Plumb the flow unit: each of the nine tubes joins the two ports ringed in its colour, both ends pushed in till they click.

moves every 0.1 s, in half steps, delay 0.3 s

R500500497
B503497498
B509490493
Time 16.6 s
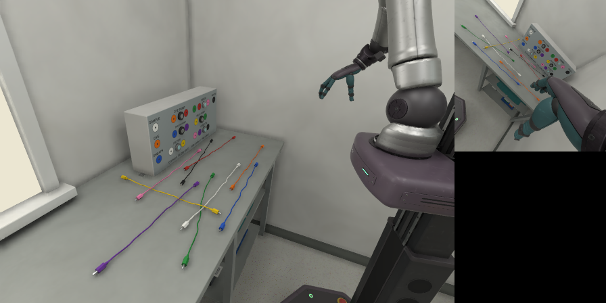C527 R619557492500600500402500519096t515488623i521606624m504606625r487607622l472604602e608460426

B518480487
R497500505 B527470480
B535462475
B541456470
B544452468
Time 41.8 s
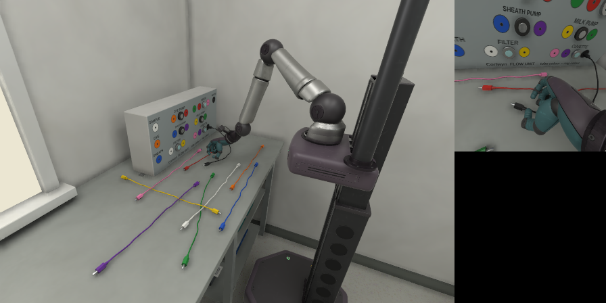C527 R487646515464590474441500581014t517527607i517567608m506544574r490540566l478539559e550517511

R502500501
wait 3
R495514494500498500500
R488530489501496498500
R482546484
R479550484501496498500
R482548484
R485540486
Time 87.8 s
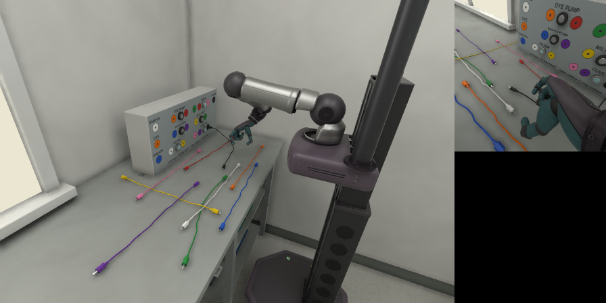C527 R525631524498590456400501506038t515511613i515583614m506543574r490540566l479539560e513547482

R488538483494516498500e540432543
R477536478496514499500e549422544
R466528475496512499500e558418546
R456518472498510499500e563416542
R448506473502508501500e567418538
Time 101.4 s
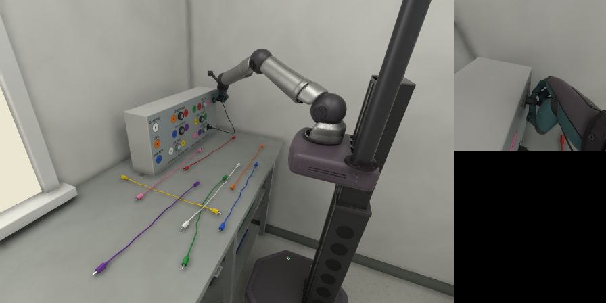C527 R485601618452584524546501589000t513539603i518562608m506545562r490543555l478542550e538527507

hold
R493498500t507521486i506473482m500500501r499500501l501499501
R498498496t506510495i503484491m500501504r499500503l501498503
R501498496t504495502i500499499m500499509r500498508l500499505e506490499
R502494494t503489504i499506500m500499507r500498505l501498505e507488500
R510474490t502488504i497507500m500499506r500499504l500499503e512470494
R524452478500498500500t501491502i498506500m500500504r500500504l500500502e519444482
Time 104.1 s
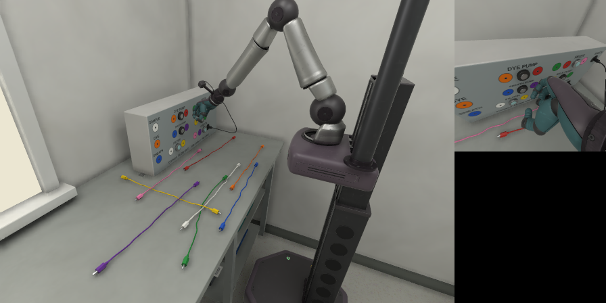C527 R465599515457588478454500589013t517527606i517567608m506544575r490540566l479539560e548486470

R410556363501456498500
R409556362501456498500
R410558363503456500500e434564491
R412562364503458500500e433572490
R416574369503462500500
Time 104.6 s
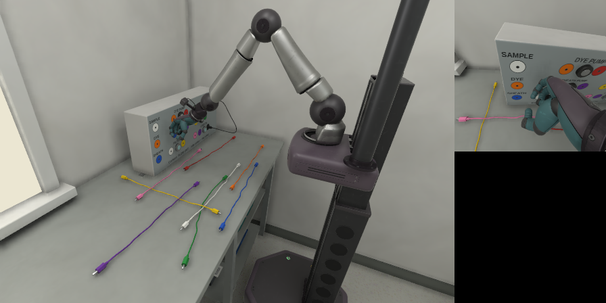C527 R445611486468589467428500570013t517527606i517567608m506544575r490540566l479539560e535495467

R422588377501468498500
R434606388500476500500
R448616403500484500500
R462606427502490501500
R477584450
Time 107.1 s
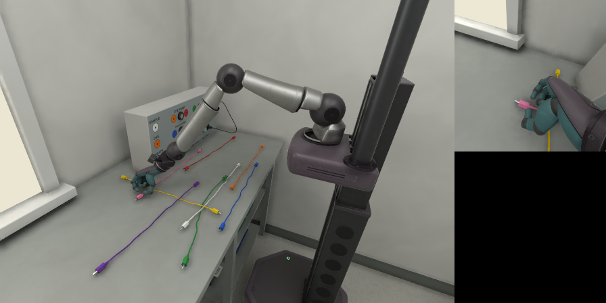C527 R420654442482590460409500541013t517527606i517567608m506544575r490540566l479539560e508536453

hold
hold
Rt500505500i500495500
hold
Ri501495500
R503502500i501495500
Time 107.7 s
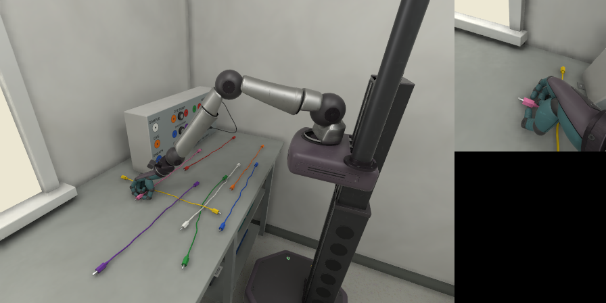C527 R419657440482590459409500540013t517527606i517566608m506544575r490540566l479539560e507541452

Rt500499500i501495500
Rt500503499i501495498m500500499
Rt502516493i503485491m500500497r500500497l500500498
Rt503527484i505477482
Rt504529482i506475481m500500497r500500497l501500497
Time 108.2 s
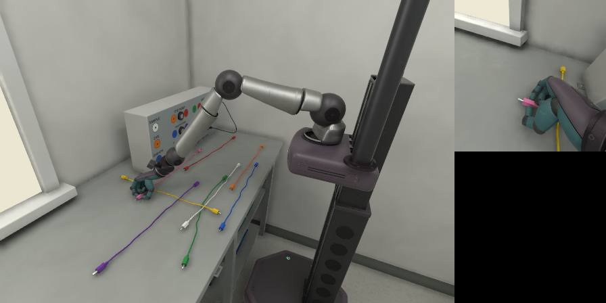C527 R419657440482590459409500540006t518531606i518560608m506544575r490540566l479539560e507541452

Rt504528481m500500497r500500497l501501497
Rm500500497r500500497
Ri506475482m500500497r500500497l500500498
Rm500500497r500500497l500500498
hold
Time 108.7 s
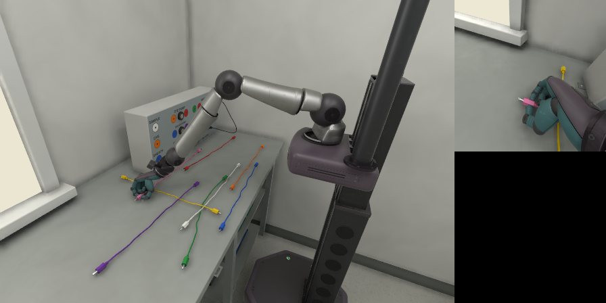C527 R419658440482590459409500540002t518534605i519558606m506544570r490540563l479539556e507541452

Ri506474481m500500497r500501497l500501498
hold
Rm500500497l500501498
hold
Rm500501498r500501499l500501499
hold
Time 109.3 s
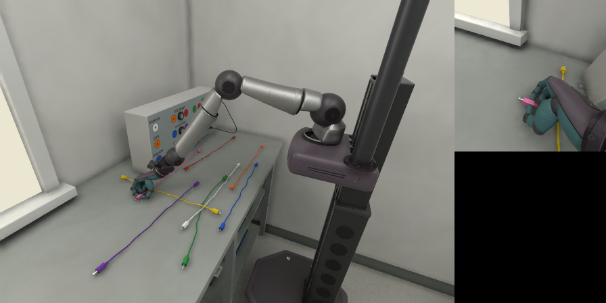C527 R419658440482590459409500540001t519535605i519558607m506544565r490541557l478540552e507541451

hold
Rt503526481r499502499
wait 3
R510474497493500502500e505480504
R516444495488502506500e512452517
R522396494479504512500t503525482i506475481e525416526
R526362495474508518500t503521486i505478485m500501499r500501499l500501499
R524338498472514527500t502517489i504481488m500501498r500501498l500501498
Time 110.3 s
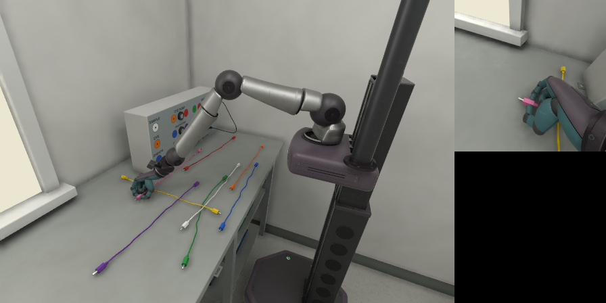C527 R419657440482589459409500541002t518535605i519559607m506545562r490543556l478542551e507541451

R520328503476520532500t501515492i503484491
R513324510481528536500t502518489i504481489m500499500r500500499l501500500
R508322513484532535500t503521486i505479486r500500501
R504322515486534535500t504524483i505477483m500500501e564404441
R502320517489534534500t504526481i506475481m500500501l500499501e570412437
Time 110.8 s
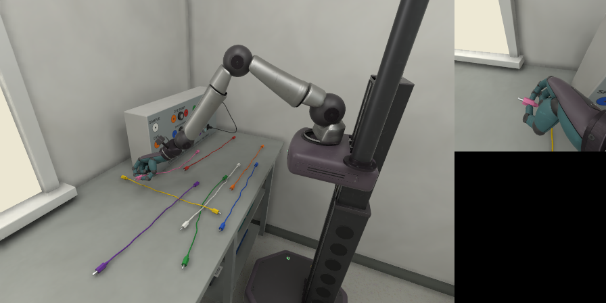C527 R423630438466578447412494548003t518535606i519558607m506546561r490544554l478543549e514519453

R502322517493534532500t504527480i506474480
R502322517494534531500
R504322515495534526500
R504322515496534525500
R502322514496534522500
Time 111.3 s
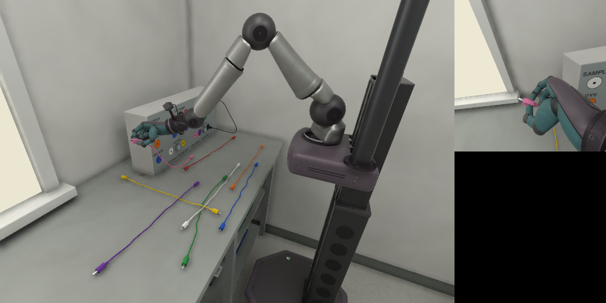C527 R422592441436561452429479568002t518535606i518558607m506545562r490544555l478542550e528498441

R504322518496534522500
R510328530496540519500e577466440
R520346550496546515500e569476442
R538412579496550505500e546488452
R554488608498550496500e519498472
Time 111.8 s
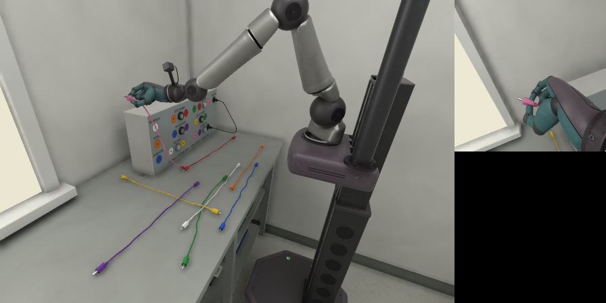C527 R421554445417547469453471583002t518535606i519558607m506545562r490544555l478542551e546485431

R563562622498546489500e489510484
R563602622498538486500t504525482i506475481e469518492
R564620615495534484500e455524496
R564622615495530484500t504527480i506474480e450530500
R565620616493530482500t503524483i505477483
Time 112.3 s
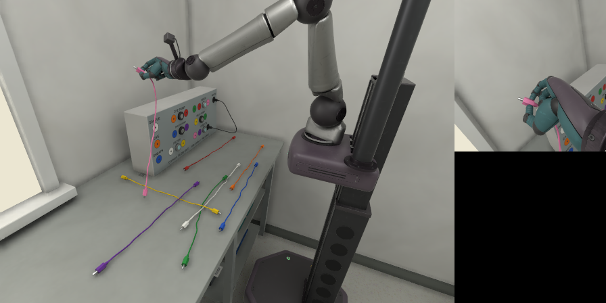C527 R428539463410543498484471594002t518535606i519558607m506545562r490544555l478542551e555482423

R565618616492528484500t503520487i505480487l500501500
R566614619490528483500t502516490i503483490m500501499r500500499l500501499
R567612620489528482500t502514492i503485492
R569608624489528482500l501500500
R569608624486528482500m500500501r500500501
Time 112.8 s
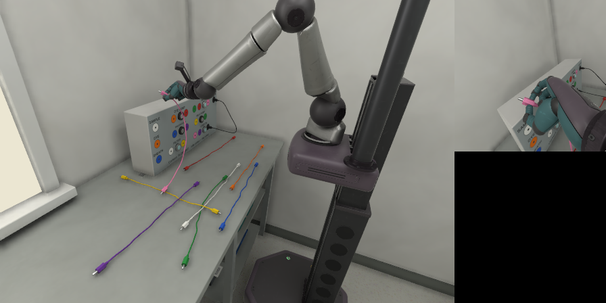C527 R441564488417554515502476597002t518535606i519558607m506545562r490544555l478542551e545488423

R571606626485528484500t502518489i504483490m500499501e434552545
R569606624483526482500t502521486i504481487e433556552
R571604626483526482500t503523484i505479485
R569606624480526483500t504525482i506477482
R571606626479526484500t504528480i506475480
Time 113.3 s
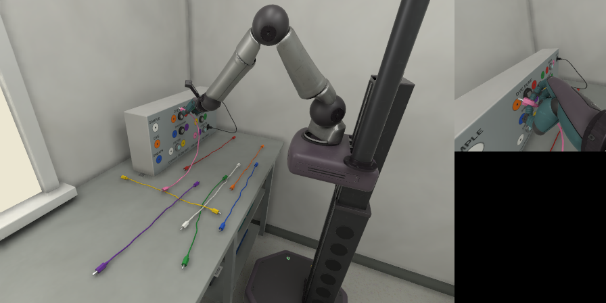C527 R455588514429566526519483597003t518534606i518558607m506546562r490543555l478542550e531497431

R568606623479524484500
R558608619479522484500
R542614611480520487500
R515618594484516491500
R491616576489510494500
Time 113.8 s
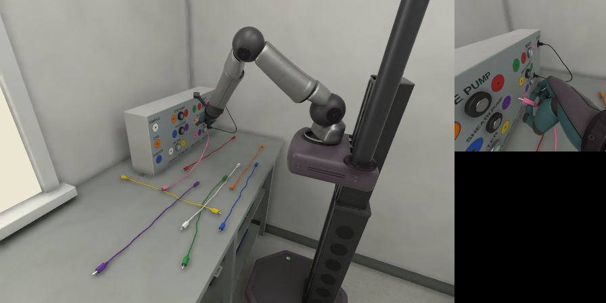C527 R470611540443577528535493593002t519535606i518558607m506545562r490544556l478542550e519510446

R473602550
R469580532
R476548515
hold
Rt503524484i506477484
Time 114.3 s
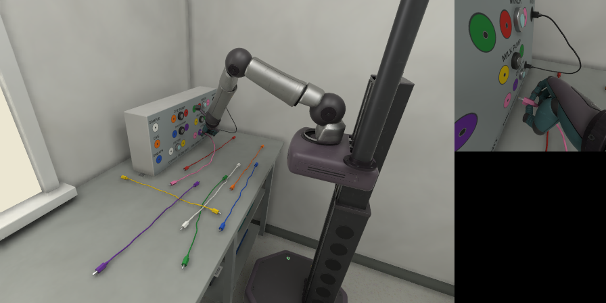C527 R472636559451584524545500589002t519535606i518558607m506545562r490544556l478542550e514526471

Rt502520487i504480487m500501498r500501498l500500499
Rt502516490i504484490
Rt501513493i503487493
Rm500500501r499500500
hold
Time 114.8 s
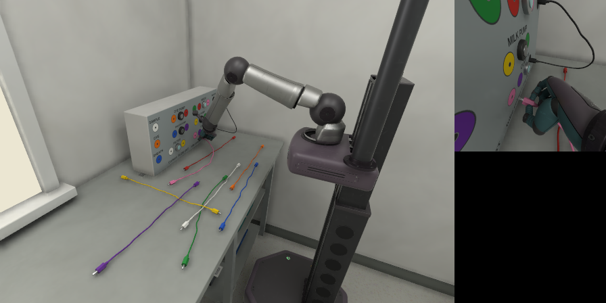C527 R469642561451584524545500589002t519535606i518558607m506545562r490544555l478542550e514532475

hold
Rm500499501r500499501l501500501
hold
hold
R496498502
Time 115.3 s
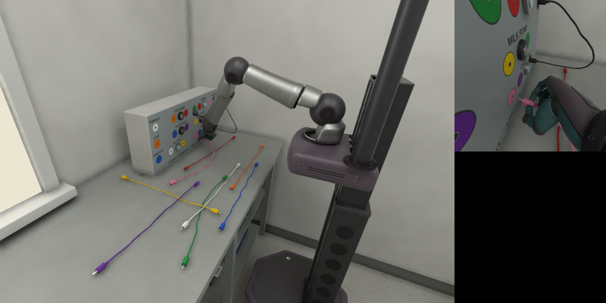C527 R469642561451584524545500589003t518534606i518558607m506545562r490543555l478542550e514532474

R491496506
R487496508
R487498508
R485498506
R488498506
R489496504
R492494504
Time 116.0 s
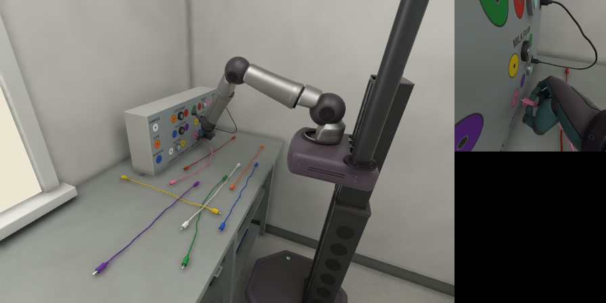C527 R467642562451584524545500589003t518534606i518558607m506545562r490543555l478542550e514532477

R490488503t503515491i503486492
R489484502t503518489i503483490
R484482501t504521487i504481488
R482484501t504523484i505479485
R474484501t505526482i505476483
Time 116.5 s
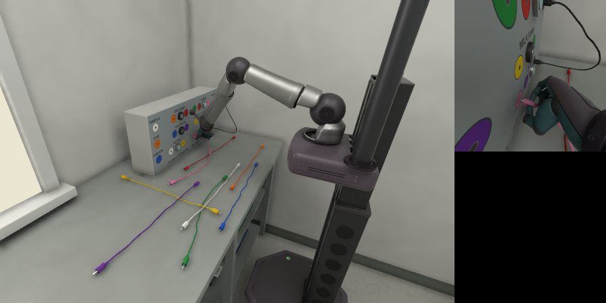C527 R465642563451584524545500589003t517534606i518558607m506545562r490543555l478542550e515533479

R470484500t507528479i506474480
R469488502t506528480i506473479
R465490504i507472478
R459492504
R456496502
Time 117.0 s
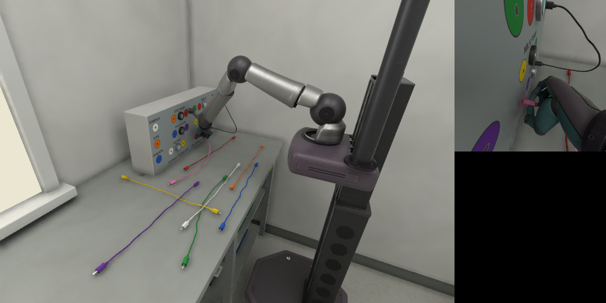C527 R464640563452584525545500589002t515535606i518559608m506545562r490543555l478542550e516532481

R457494498500498503500
R458492493
R466490492
R469488492t511524484e498500493
R484494498
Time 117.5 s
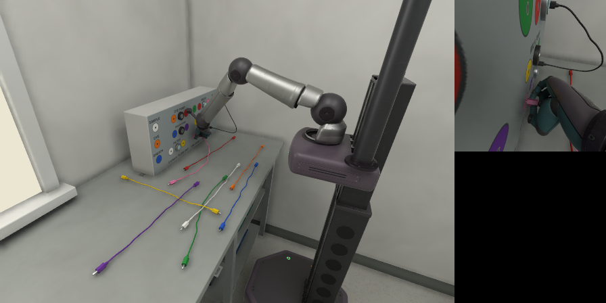C527 R461640564452584525546500589000t510538603i518560608m506545562r490543556l478542550e517534483

R496500505
R500500507
hold
hold
hold
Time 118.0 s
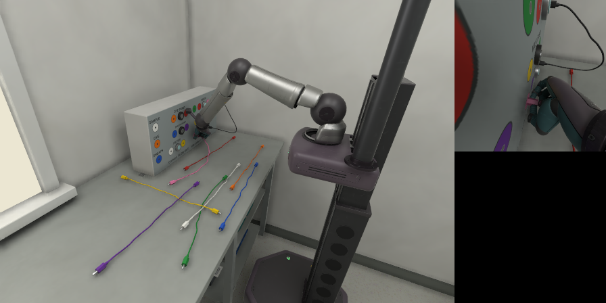C527 R461641564451584525547500589000t511539603i518561608m506545562r490543556l478542550e516534482

R497500500t509521487i506473481m500500501r500500501l500499501
R498498499t507510497i503484491m500500504r500500503
R500498497t506496503i500500498m500500506r500498507l501497505
R502494497t505490503i499506500m500498509r500497508l501498508
R510478493t504489503i498507500m500497506r500498508
R526456482498498499500t502491501i498506500m500499506r500499507l500500504
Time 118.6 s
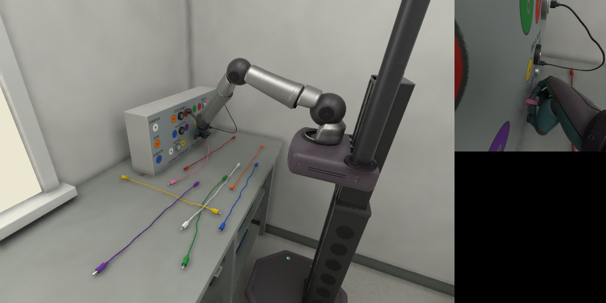C527 R461641564451584525546500589000t512538604i519560608m506545564r490543557l478542551e516534481

R548428463496492495500t500497500i499502500m500501505
R562408437496484489500t500501500m500501503r500500501
R568414403493472480500t499502500i500499500m500501501r500500499e543378440
R564432378490460470500r500500498e550384440
R548456356491448466500e550400443
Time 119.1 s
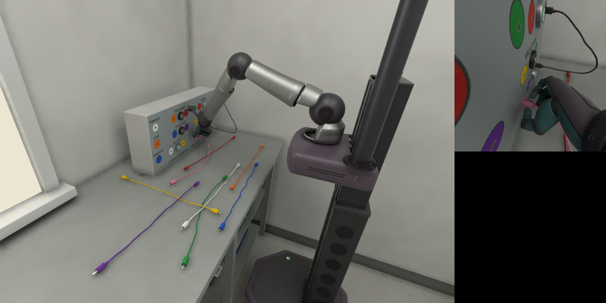C527 R464635562451584524544500590015t518526607i517568608m506543574r490540568l478539559e517526479

R531470346492440464500e546416445
R506484339496432469500e534440438
R485494344499428474500
R466504352499430484500e515476456
R456508365500432493500e518482499
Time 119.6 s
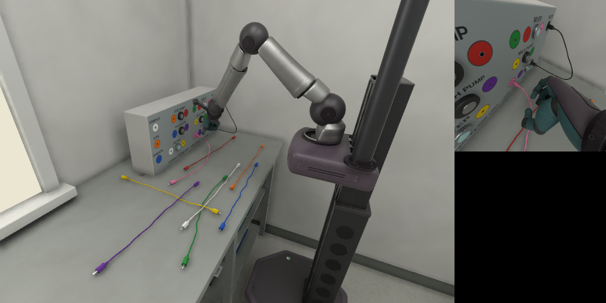C527 R476622536464593507517499599013t517528607i517567608m507544575r490540566l478539559e527503466

R450514373498434503500e524486551
R445516376494434511500e527498588
R439528372490436517500
R433546372486440522500
R432568381483450522500
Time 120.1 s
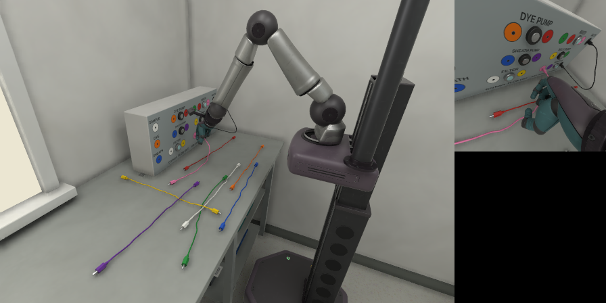C527 R470622505476597492467500595013t517528607i517567608m507544575r490540566l478539559e531497460

R436590399484462521500
R446596422488476513500
R460588447493488510500
R476566469
R489538484
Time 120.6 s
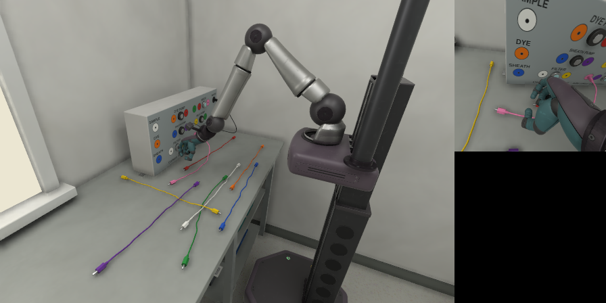C527 R456633479471592473433500574013t517528607i517567608m507544575r490540566l478539559e530508481

hold
hold
hold
hold
hold
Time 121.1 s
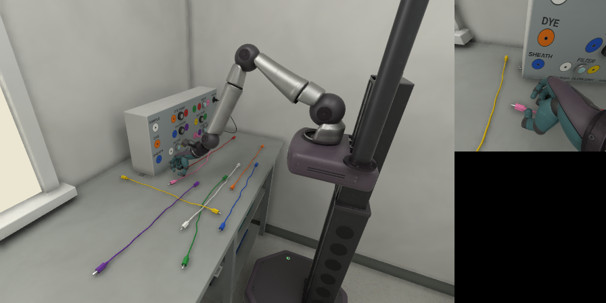C527 R450646471469590469429500570013t517528607i517567608m507544575r490540566l478539559e523522486

hold
R502498504
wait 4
R499514494500496500500
R493530490500492500500
R489546484498490499500
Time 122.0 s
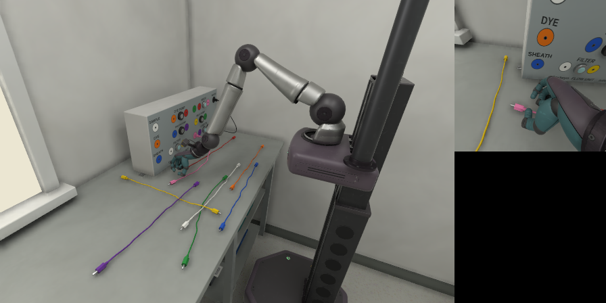C527 R450646472469590469429500570013t517528607i517567608m507544575r490540566l478539559e523522486

R488550483500492500500
R488546483500494500500
R491540486
R494524491
R498512496
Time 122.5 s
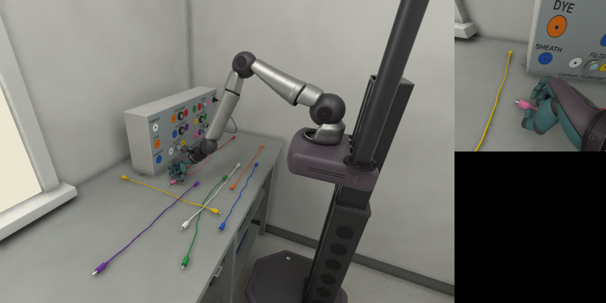C527 R448654469471590467425500567013t517528607i517567608m507544575r490540566l478539559e521528487

hold
Rt500499500
hold
hold
Rt500500501m499500500
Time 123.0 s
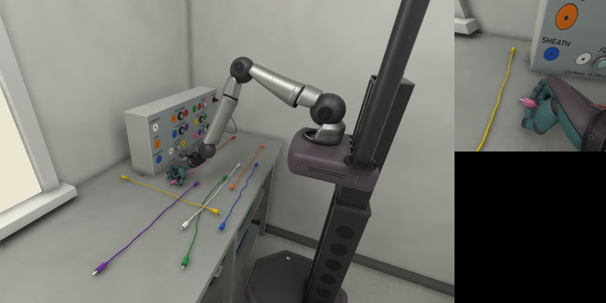C527 R447657468471590467425500566013t517528606i517567608m507544574r490540566l478539559e519533487

hold
Rt500504501i500496501
Rt500504501
Rt500504500i501495500
Rt500503500i501495500
Ri500495500
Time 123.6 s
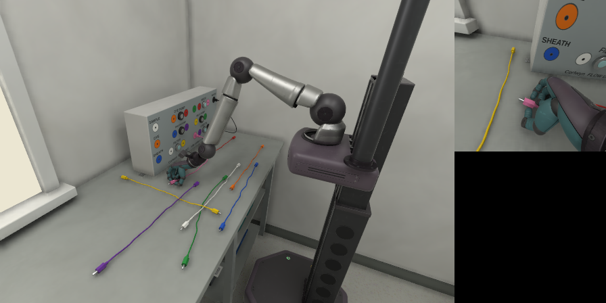C527 R447657468471590467425500566011t518529606i517565608m506544574r490540566l478539559e519533487

Rt499498500i500498500
Rt500508496i501491495m501500499r500501498l501500499
Rt502520489i504481487m501500497r500500497l501500497
Rt504528483i506476482r500500497
Rt503526484i505478485m500500497r500500497
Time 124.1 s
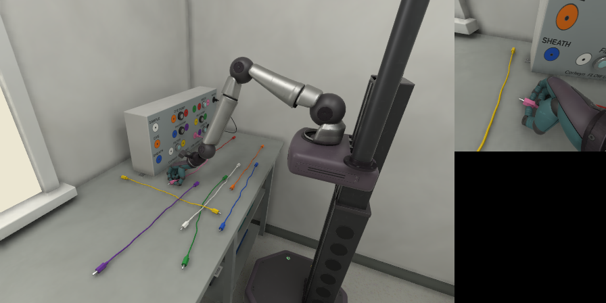C527 R447657468471590467425500566006t518531606i518561608m506543574r490540566l478539559e519533487

Rt503527483i505476484m500500497r500500497l501500498
Rm500500497r500500497l501501498
Rm500500497r500500497l500500498
Ri505475482m500500497r500500497l500500498
hold
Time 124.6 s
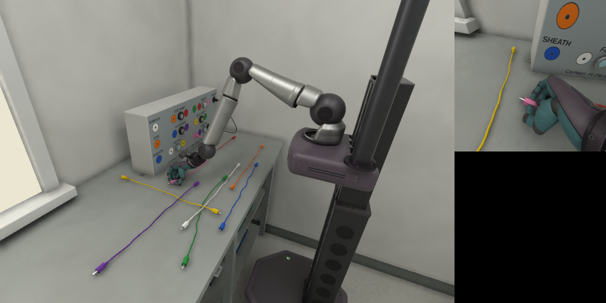C527 R447658467471590467425500566001t519535605i519558606m507544569r490540562l479539555e519533487

Rm500500497r500501498l500501498
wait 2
Rm500501498r500501499l500501499
hold
R503498502
R510484517r499501499
R517462538
R528430566t503523483i505476482r500501499
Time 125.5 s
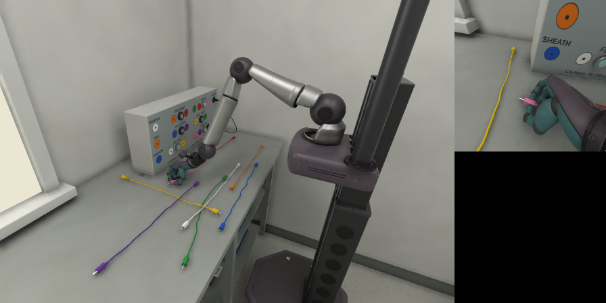C527 R447658467471590467425500566001t518536605i519559607m507544563r490541557l478541551e519533487

R538406589499502502500t503520487i504479486m500501499r500501498l500501499
R548392603497508500500t502516490i503482489m500501498l500501498
R553386610496514499500t502512493i503486492r500501498
R557386610495522496500t502511494i502488494r500501499
R560386610492530497500m500500501r500501500l500500501
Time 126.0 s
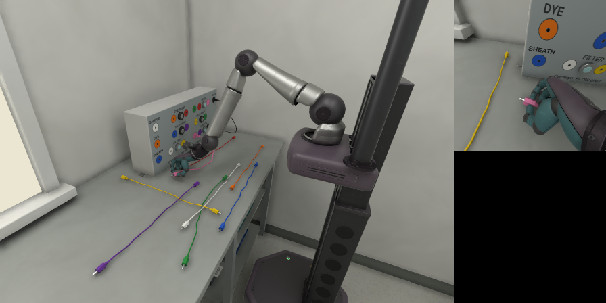C527 R450649476471590467425500566002t518535605i519559607m507545562r490542556l478542551e525525492

R563388610492536497500
R564388608490538497500t502515491i503485492r500500501
R564390608490540497500t502518489i503483490m500500501l501499501
R564390608490540497500t503521486i504481487
R564390608491542498500t503523484i505479485
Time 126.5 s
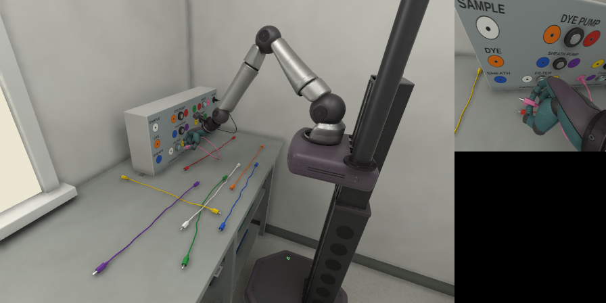C527 R462625500467589469437504578003t518534606i519558607m507546561r490543555l478543550e544504495

R563392610490542500500t502520487i504481488
R561400618490544500500t502517490i503483490
R561412626489546502500t502520488i504481488
R557428638489548502500t502516490i503484490m500500499l500501499
R554444645488550503500t502512493i502487493r499501499
